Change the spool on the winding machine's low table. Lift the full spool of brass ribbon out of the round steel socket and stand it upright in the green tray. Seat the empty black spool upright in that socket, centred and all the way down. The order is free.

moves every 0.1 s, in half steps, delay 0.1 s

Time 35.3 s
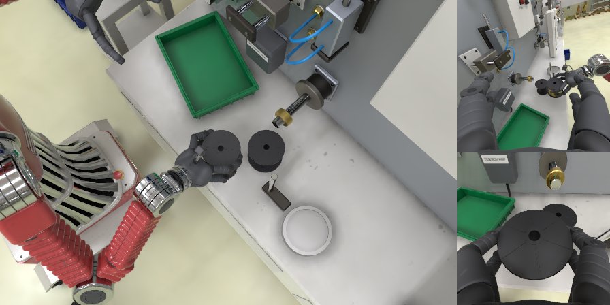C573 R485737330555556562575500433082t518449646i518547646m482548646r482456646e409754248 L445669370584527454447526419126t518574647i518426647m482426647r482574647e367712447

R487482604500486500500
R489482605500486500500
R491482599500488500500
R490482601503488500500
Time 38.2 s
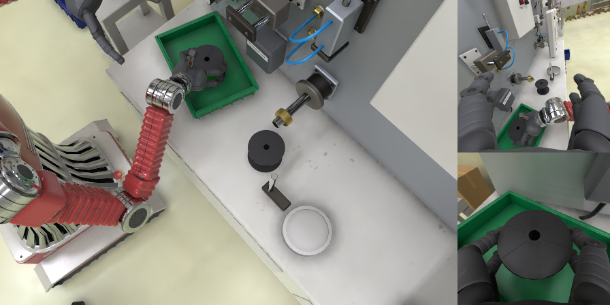C573 R475752397539557572588501452082t518449646i518547646m482548646r482456646e420759290 L445669370584527454447526419126t518574647i518426647m482426647r482574647e367712447

hold
R498504499t500518500i500474497m500471496r500526496
Rt500506500i500491500m500490500r500509500
Rt500499500i500500501m500500501r500500501
Rr500499500
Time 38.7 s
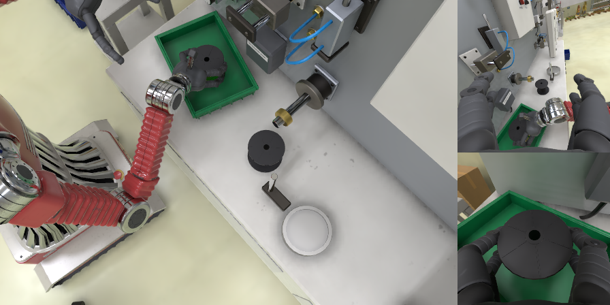C573 R475752397539557572588501452087t518447646i518550647m482550646r482454647e420759290 L445669370584527454447526419126t518574647i518426647m482426647r482574647e367712447

R498504499i500499500m500500501
Rt500501500i500499500m500499500r500499500
Rt500498500i500501500m500502500r500497500
Rt500494500i500506500m500507499r500491500
Rt500490501i500510500m500511500r500487500
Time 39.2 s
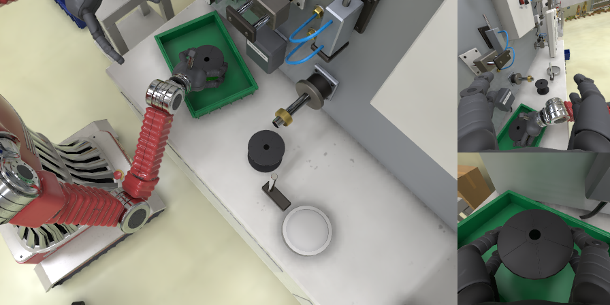C573 R474753397539557572588500452090t519445646i518552647m482552647r482452647e420759290 L445669370584527454447526419126t518574647i518426647m482426647r482574647e367712447

Rt500489501i500511500m500511500r500486500
Ri500509500m500508500r500490500
Rt500498500i500505500
Rt500501500
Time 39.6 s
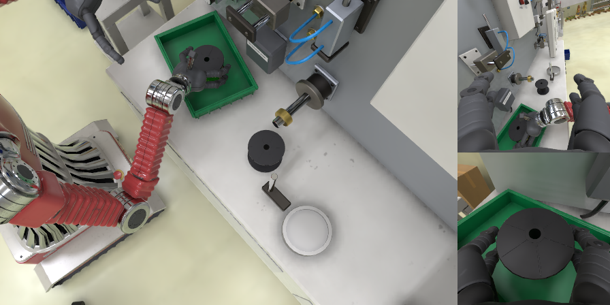C573 R474753397539557572588500452114t519434647i518564647m482564647r482437647e420759290 L445669370584527454447526419126t518574647i518426647m482426647r482574647e367712447

hold
R496490495
R491478483
R485462468
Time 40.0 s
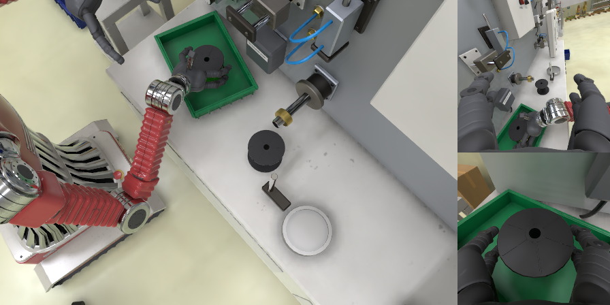C573 R474751395539557572588500452114t519435646i518565647m482564647r482436647e420759289 L445669370584527454447526419126t518574647i518426647m482426647r482574647e367712447

R478448453500502500500
R482440438499508502500
R495434425499514502500
R510438419500520500500e514494475
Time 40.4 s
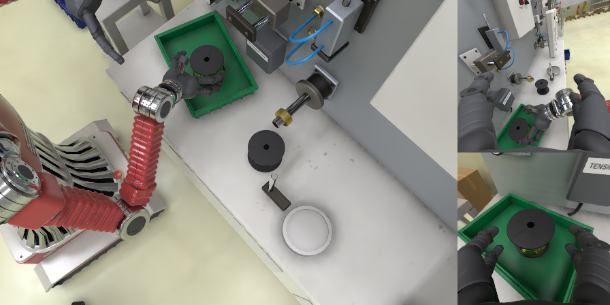C573 R471739382543557570585501447114t519435646i518565647m482564647r482436647e421759284 L445669370584527454447526419126t518574647i518426647m482426647r482574647e367712447

R524446417500526500500e516492477
R535452416500530500500e515492484
R544456415500532500500e515492487
R548464416499534502500e517492488
